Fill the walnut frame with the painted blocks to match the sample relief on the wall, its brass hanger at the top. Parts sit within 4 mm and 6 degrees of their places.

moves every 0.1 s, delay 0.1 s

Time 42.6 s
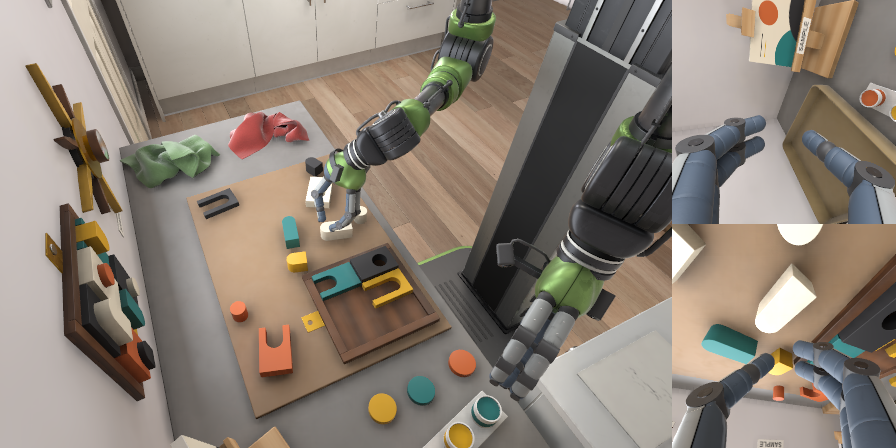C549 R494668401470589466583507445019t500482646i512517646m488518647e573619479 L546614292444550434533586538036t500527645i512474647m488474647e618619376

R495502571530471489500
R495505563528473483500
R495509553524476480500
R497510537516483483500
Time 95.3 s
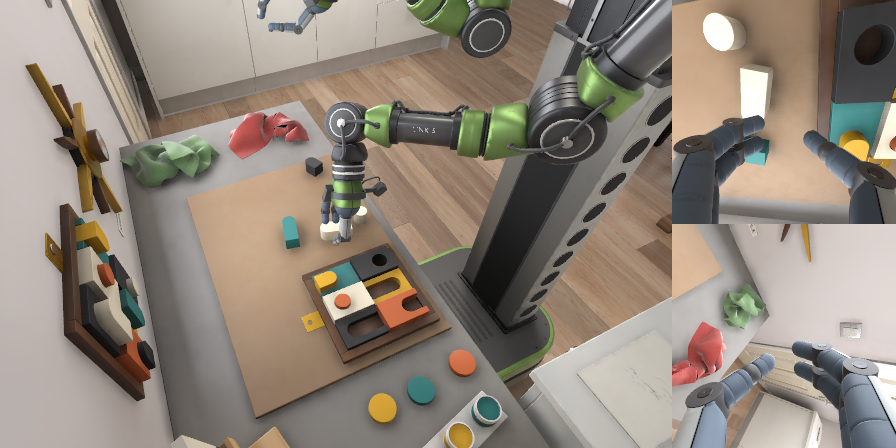C549 R464594473413550501450413501017t500483645i512516646m488517647e575599472 L497670397485599505520508402038t500528645i512473646m488473647e579592384

L504507520497504488500
L504503509499502494500
hold
L502499500500500499500
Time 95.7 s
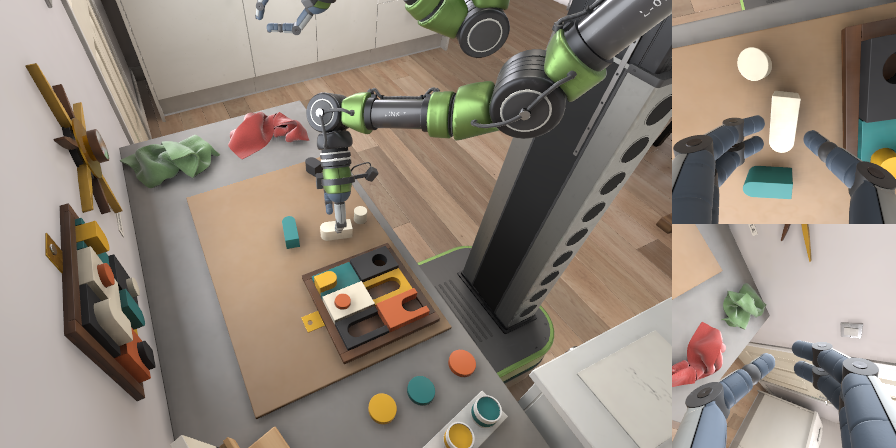C549 R464595473413550501450413501017t500483645i512516646m488517647e575599472 L498673404499600502516502401038t500528645i512473646m488473647e572587389

hold
hold
hold
L501500499
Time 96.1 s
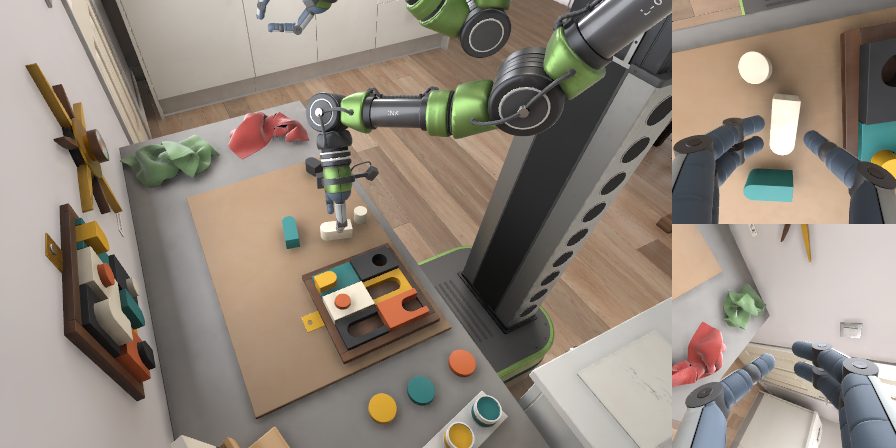C549 R464594473413550501450413501017t500483645i512516646m488517647e575599472 L499673404500600502516502401038t500528645i512473646m488473647e571587389

L501502499
L501506499
L501509500
L501512500
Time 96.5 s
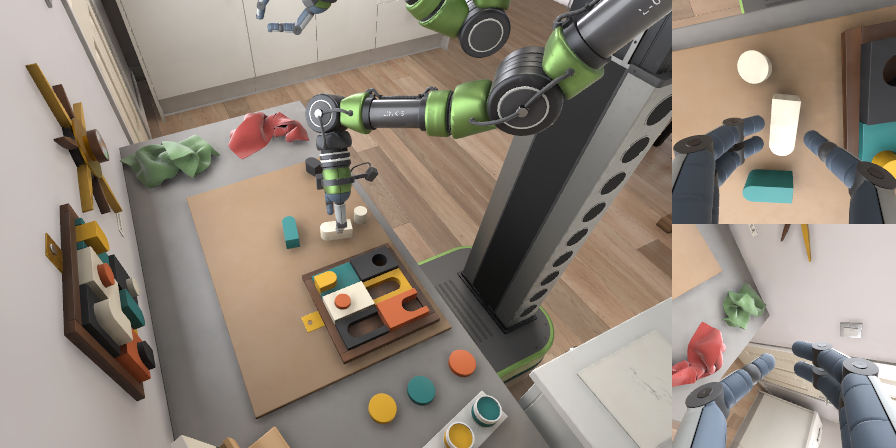C549 R464594473413550501450413501017t500483645i512516646m488517647e575599472 L498674404500600502516502401038t500528645i512473646m488473647e570587389

L501512500
L501509500
L501506500
hold
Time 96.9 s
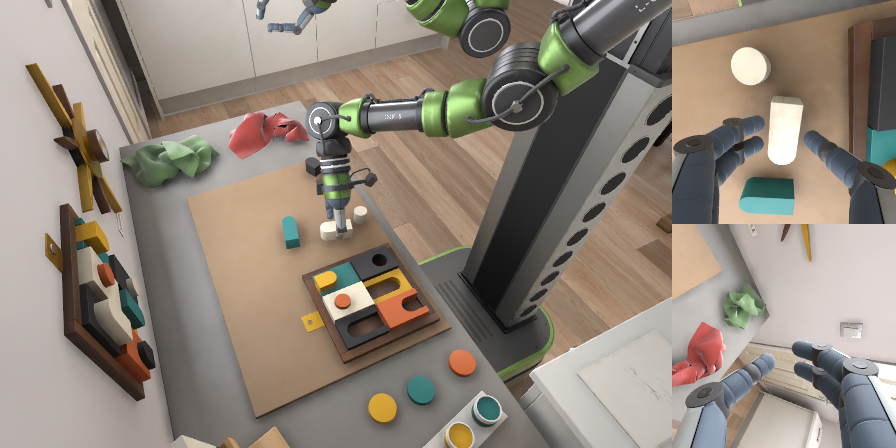C549 R464595473413550501450413501017t500483645i512516646m488517647e575599472 L498678404500600502516502401038t500528645i512473646m488473647e568585390

hold
hold
hold
L501500499t500496500i500505500m500506499
L501501499
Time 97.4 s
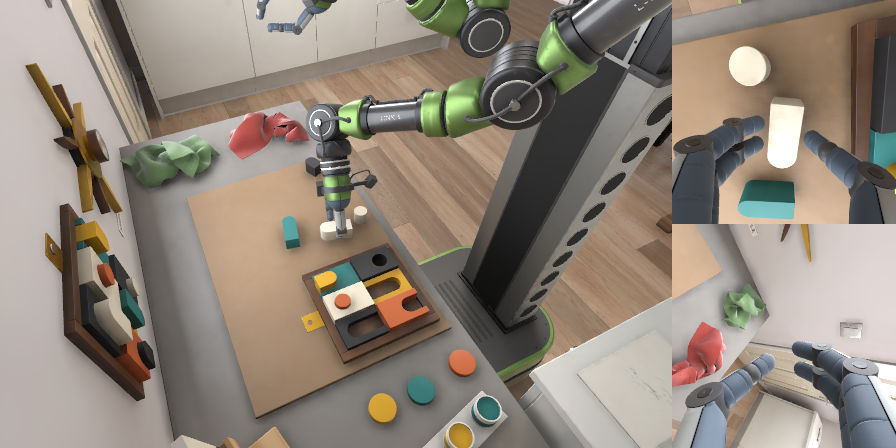C549 R464594473413550501450413501017t500483645i512516646m488517647e575599472 L498678404500600502516502401037t500528645i512473646m488473647e568585390

Lt500496500
L501499500t500496500i500505500m500505500
L502495500t500496500
L502488500t500497499i500502499m500502499
